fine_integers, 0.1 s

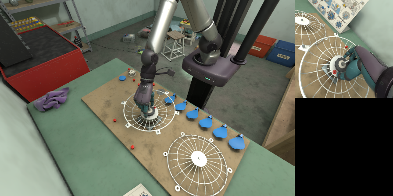R 534 -7 107, -5 11 -99, 93 37 0, 40, tips 15 9 124, 15 85 126, 6 44 72, -10 40 62, -21 39 58. Base. Camera 795 263 626, -45 -48 -76, -70 71 -3
53417,-708,10719,-17083,-25138,-1016,4021,1503,918,12419,1506,8466,12558,640,4411,7173,-997,3985,6229,-2149,3921,5759,0,0,0

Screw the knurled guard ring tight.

53475,-652,10754,-12829,-27447,-743,4010,1495,906,12420,1509,8487,12558,640,4375,7323,-999,4002,6365,-2151,3927,5917,-2,-23,-1
